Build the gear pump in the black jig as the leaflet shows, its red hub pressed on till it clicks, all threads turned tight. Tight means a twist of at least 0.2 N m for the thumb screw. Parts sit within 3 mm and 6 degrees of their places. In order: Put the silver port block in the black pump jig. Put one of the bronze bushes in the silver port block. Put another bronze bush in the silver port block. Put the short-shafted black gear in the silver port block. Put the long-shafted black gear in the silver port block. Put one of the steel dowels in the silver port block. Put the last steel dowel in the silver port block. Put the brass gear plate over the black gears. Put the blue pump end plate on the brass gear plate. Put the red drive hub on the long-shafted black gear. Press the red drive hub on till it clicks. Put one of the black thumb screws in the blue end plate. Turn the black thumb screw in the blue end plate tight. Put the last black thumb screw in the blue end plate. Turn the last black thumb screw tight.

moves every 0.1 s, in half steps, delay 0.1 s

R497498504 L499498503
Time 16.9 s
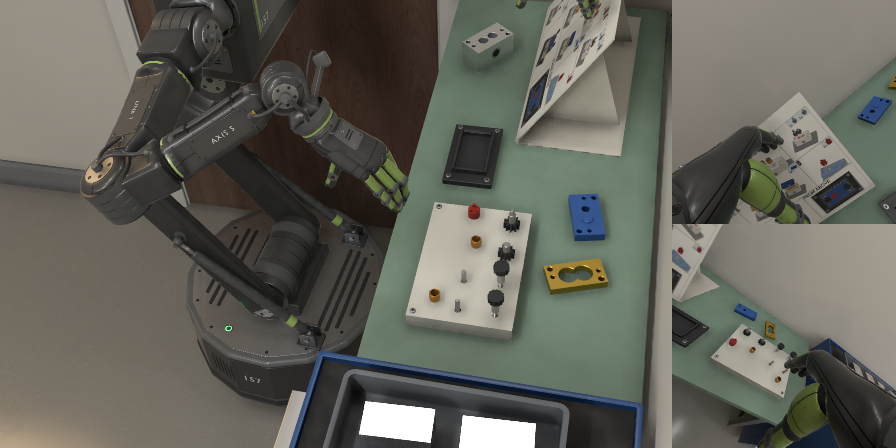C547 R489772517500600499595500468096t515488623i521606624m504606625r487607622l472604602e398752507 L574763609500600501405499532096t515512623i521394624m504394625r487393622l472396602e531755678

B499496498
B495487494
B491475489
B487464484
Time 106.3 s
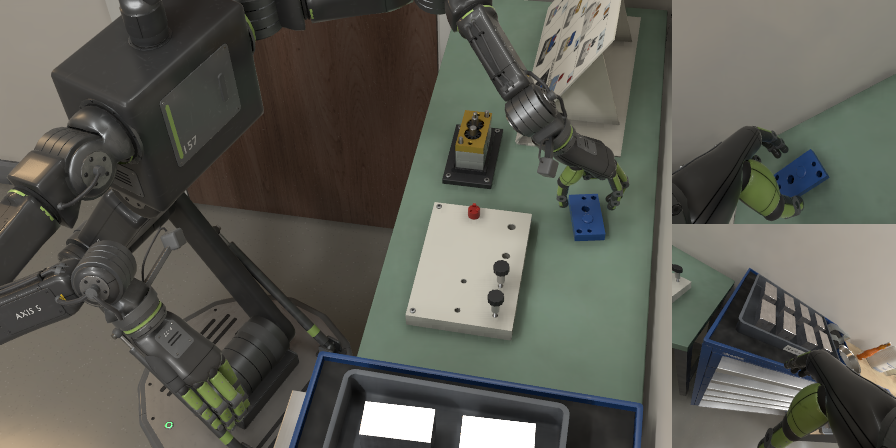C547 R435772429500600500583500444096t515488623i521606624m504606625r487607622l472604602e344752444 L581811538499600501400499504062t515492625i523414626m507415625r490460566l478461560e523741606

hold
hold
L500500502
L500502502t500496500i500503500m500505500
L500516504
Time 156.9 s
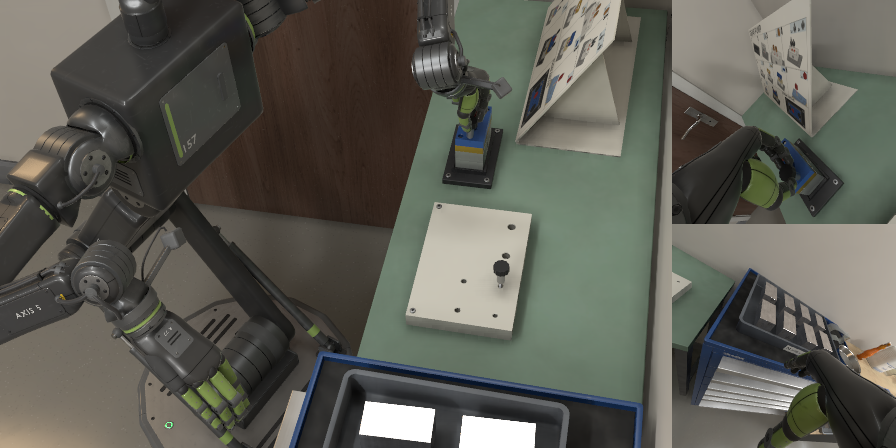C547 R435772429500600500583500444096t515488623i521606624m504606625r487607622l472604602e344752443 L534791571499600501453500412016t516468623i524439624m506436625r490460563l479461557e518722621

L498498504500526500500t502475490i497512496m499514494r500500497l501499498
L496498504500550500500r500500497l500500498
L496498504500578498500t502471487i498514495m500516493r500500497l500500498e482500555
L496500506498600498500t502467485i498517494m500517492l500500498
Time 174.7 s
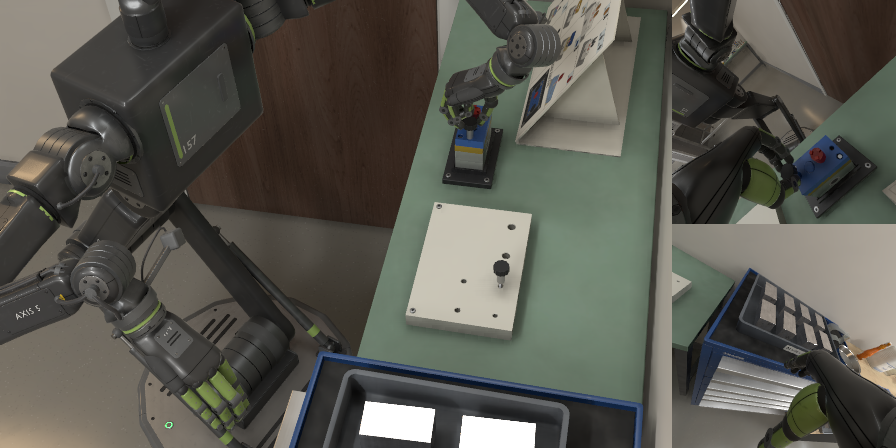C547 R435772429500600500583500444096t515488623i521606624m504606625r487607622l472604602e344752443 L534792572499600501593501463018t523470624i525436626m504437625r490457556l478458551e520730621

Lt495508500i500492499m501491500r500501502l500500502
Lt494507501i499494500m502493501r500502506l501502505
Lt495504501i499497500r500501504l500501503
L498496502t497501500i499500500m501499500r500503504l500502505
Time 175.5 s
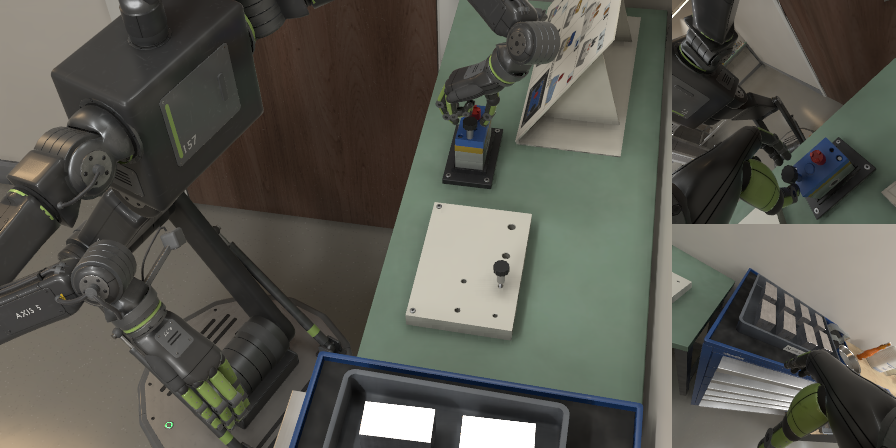C547 R435772429500600500583500444096t515488623i521606624m504606625r487607622l472604602e344752443 L534789572500600501593501464035t516478624i524428625m506428625r490461564l479461559e520729621

L502486460500452500500e501490486
L505498442500436500500r500499501e503500484
L505506434500428500500e503506488
L505506434500426498500e502504496
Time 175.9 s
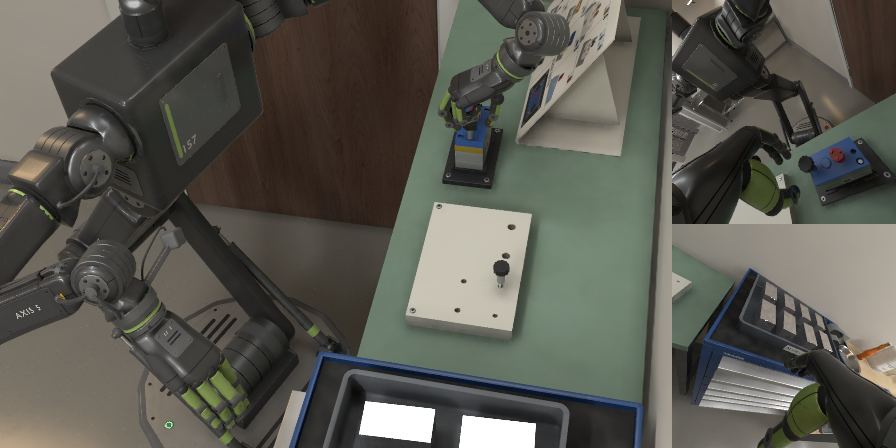C547 R435772429500600500583500444096t515488623i521606624m504606625r487607622l472604602e344752443 L535786562500600501600500502037t515479624i524428625m506427625r490460566l479461560e520728618

L505506434500424498500e500502502
L505506434498424500500e498500506
L505506434498426500500e498504508
L507506434498426498500e499510512
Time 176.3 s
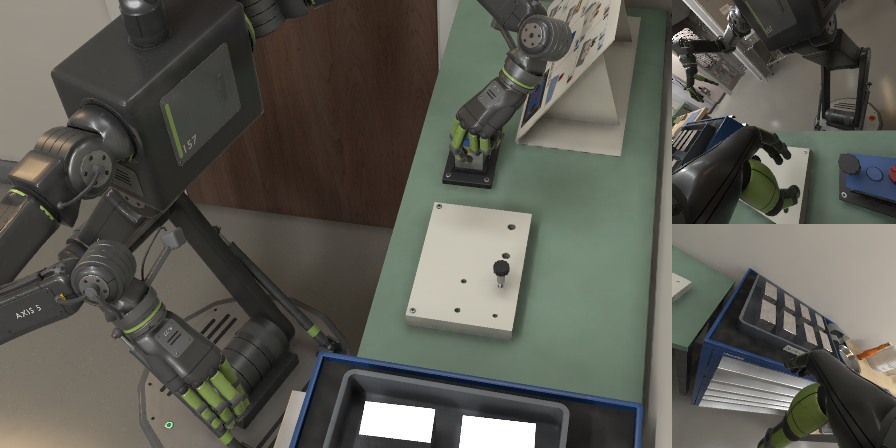C547 R435772429500600500583500444096t515488623i521606624m504606625r487607622l472604602e344752443 L537788547500600502584499555037t515479624i524428625m506427625r490460566l479461560e520728618

L505506434498424498500e498504510
L505506434498424500500e498490500
L505506434498424498500e496474492
L503506434498424498500e495464480
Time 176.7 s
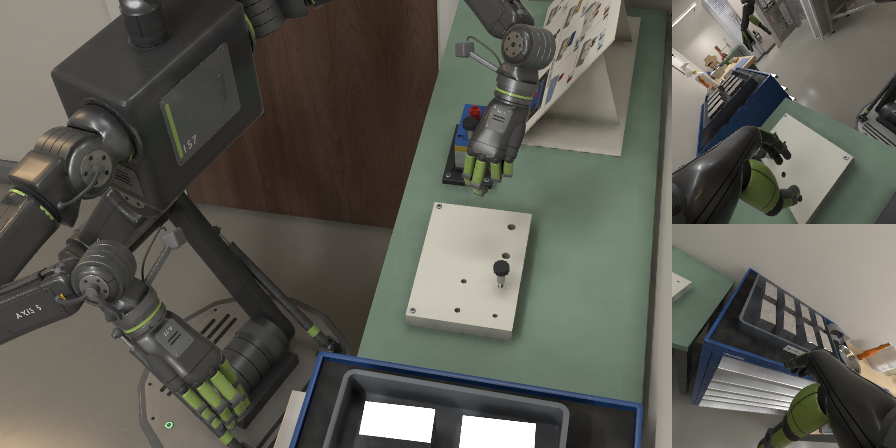C547 R435772429500600500583500444096t515488623i521606624m504606625r487607622l472604602e344752443 L538790530500600502535498594037t515479624i524428625m506427625r490460566l479461560e520726618

L503504434498426498500e492450464
L503506434498426498500e485432441
L501506440498432498500e476420423
L502504448498442498500e466416407
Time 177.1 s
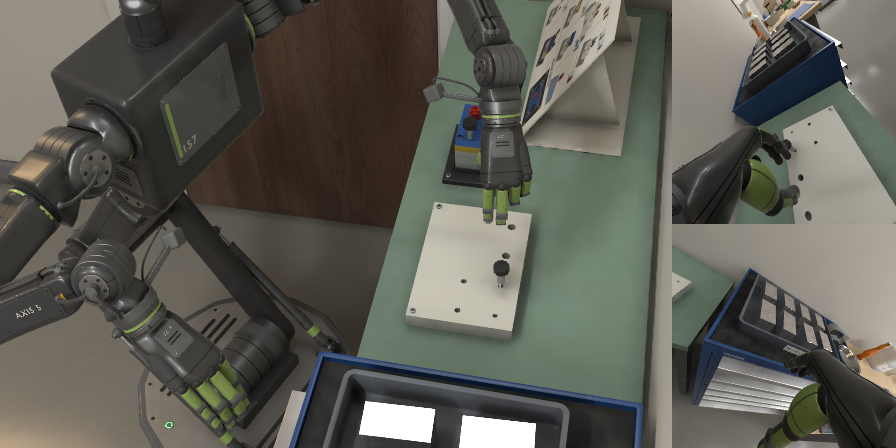C547 R435772429500600500583500444096t515488623i521606624m504606625r487607622l472604602e344752443 L539792518499600502487498599037t515479624i524428625m506427625r490460566l479461560e517713606

L502502454498448498500e462428406
L502504460500450498500e468458419
L502504462500452498500e477480431
L504504464498454498500e483494439
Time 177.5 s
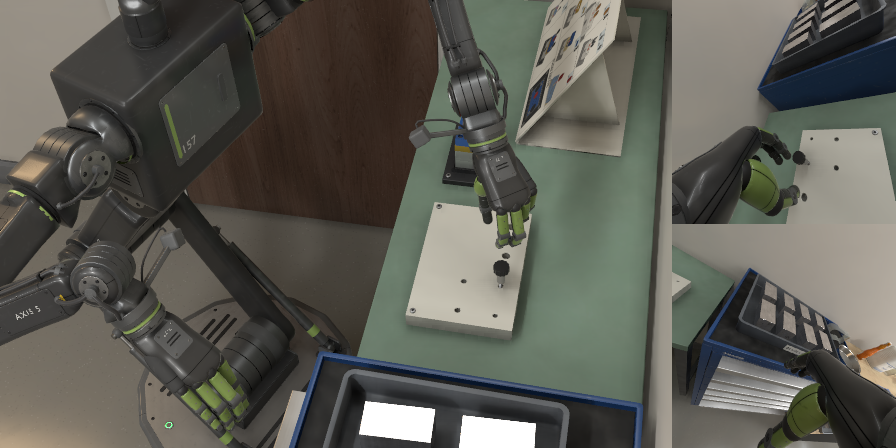C547 R435772429500600500583500444096t515488623i521606624m504606625r487607622l472604602e344752443 L540793506500600502447498585037t515479624i524428625m506427625r490460566l479461560e510703589

L503512468498462500500e492508448
L501524474498470500500e500522458
L501520486498480498500e503518474
hold
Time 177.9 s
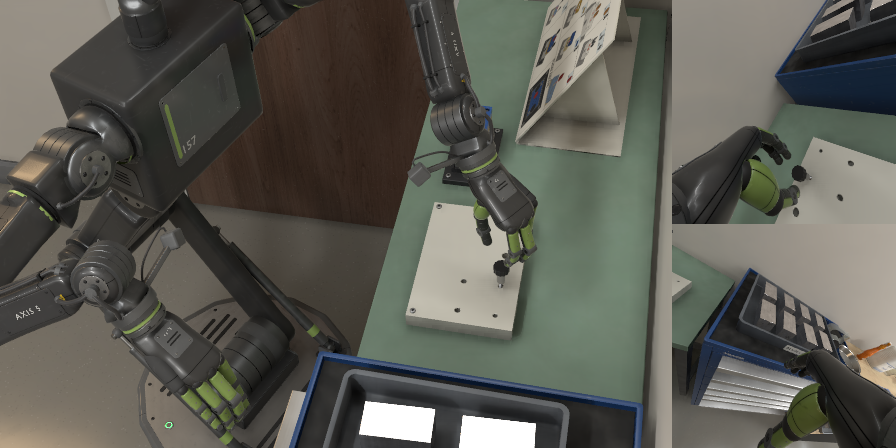C547 R435772429500600500583500444096t515488623i521606624m504606625r487607622l472604602e344752443 L540797500500600501430499571037t515479624i524428625m506427625r490460566l479461560e510705580

L498498502
hold
hold
hold
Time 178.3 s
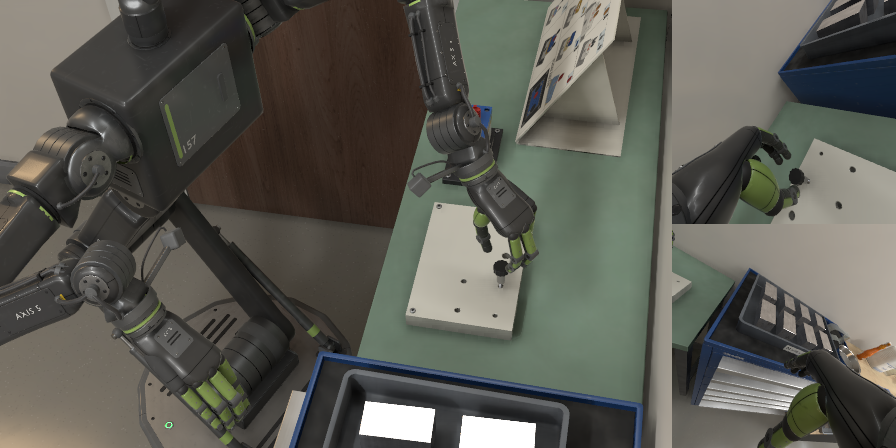C547 R435772429500600500583500444096t515488623i521606624m504606625r487607622l472604602e344752443 L540797500501600501428500570037t515479624i524428625m506427625r490460566l479461560e509705580

L500512504500500502500t500498500i500501500m500501500e510518504
L500526506t500492499i499504499m500504499r500500499l500500499e520534507
L500530508t500497500i500502500m500502500r499500500l500501500e520534507
L500524504t500491498i499505499m500505499r500500498l500500498e514526503
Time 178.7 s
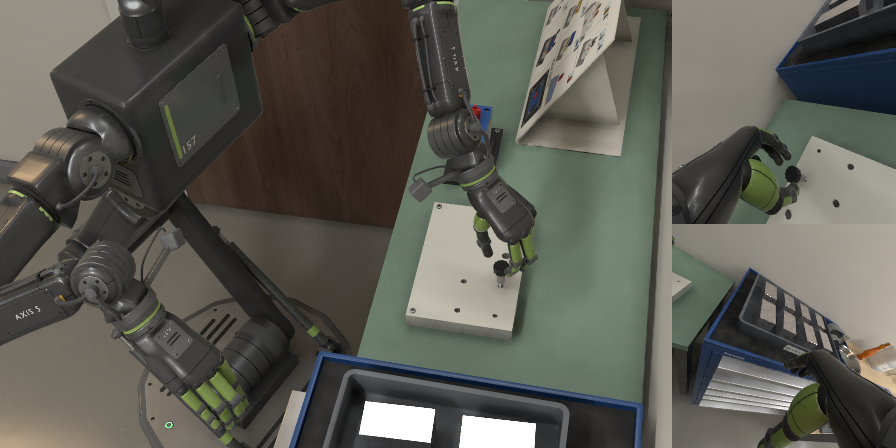C547 R435772429500600500583500444096t515488623i521606624m504606625r487607622l472604602e344752443 L540802501500600501429499570029t515474624i524430625m506430625r490460565l479461559e513710581

L500516502t499500500i500499500m501500500r500500501l500500501e510522502
L500508502t500492499i500503500m500504499r500500499l500500499e508518504
Lt500500501i500500501m500501500r500500501l500500501e506512504
L498500504t501492498i500505499m500505499r500500498l501500498
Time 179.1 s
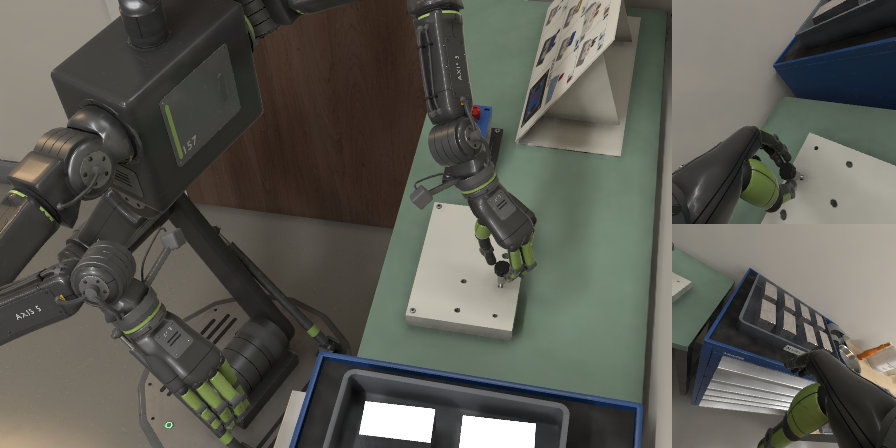C547 R435772429500600500583500444096t515488623i521606624m504606625r487607622l472604602e344752443 L540804501500600501429499570023t515470624i523432625m506432624r490460565l478461559e514714582

Lt501493498i500505499m500505499r500500497l501499497
Lt500497499i500502499m500502499
Lt500495498i499503499m500503499r500500497l501500498
Lt500492498i499504499m500504499r500500497l500500498
Lt501490497l500500498
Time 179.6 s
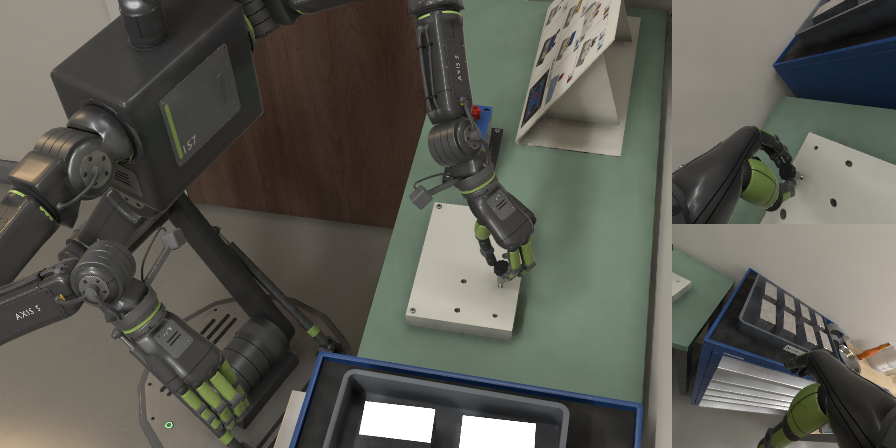C547 R435772429500600500583500444096t515488623i521606624m504606625r487607622l472604602e344752443 L540805501500600501429499570020t515469623i523434624m506434624r490460561l479460556e515714582

Lt501489497i500505499m500506498r500499497l500500498
Lt501489497i500506499m500507498l500499498
Lt501489497r500499498l500499498
L500496502t501488497i499506499m500507498r500499498l500499498
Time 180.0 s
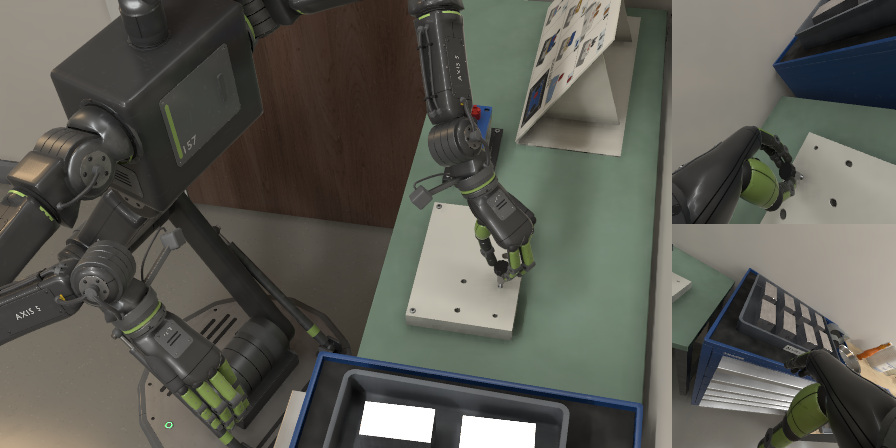C547 R435772429500600500583500444096t515488623i521606624m504606625r487607622l472604602e344752443 L540805501500600501429499570019t516468623i524435625m506434624r490459558l478459552e515714582

L500486502t501487497i499507499m500508498e504504508
L500474504t501486496i499507498r500499499l500499499e507506518
L498468504t501485495i499508498m499509497r499499499e509508522
L498466506500498500500t501483495m499510497r499498499e509508522
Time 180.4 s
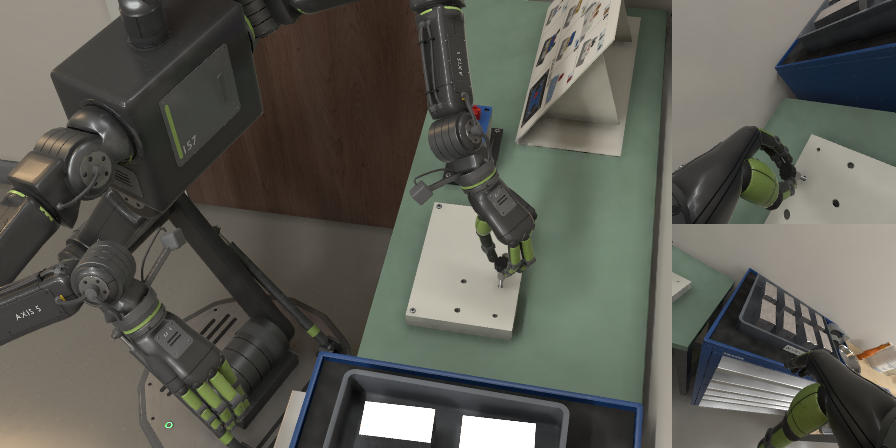C547 R435772429500600500583500444096t515488623i521606624m504606625r487607622l472604602e344752443 L540800501500600501428499570018t515469623i524436625m506434625r490458556l478458551e516715585

L499462516500492500500e507504526
L497460530500484500500i498508498e508504536
L497460558500468500500t501482494m500510496e508502552
L498462584500452500500m500511496e503490558
